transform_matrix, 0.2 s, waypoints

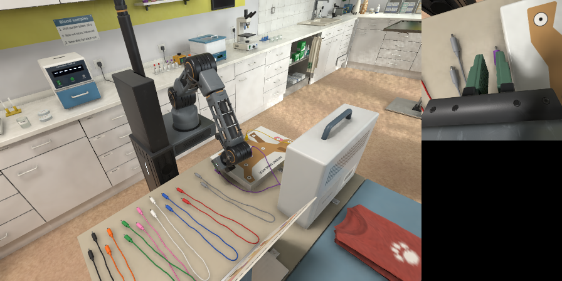R -18 -343 67, 3 67 -74, 100 -6 -1, 15. Base. Camera -458 -887 699, 49 65 -58, 76 -65 -8
matrix: 0.051 0.998 0.034 -0.018 0.736 -0.060 0.675 -0.343 0.675 -0.009 -0.737 0.067; gripper: 0.015
base: 0.000 0.000 0.000

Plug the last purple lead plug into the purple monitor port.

matrix: 0.020 1.000 0.000 -0.020 0.844 -0.017 0.536 -0.354 0.535 -0.011 -0.845 0.065
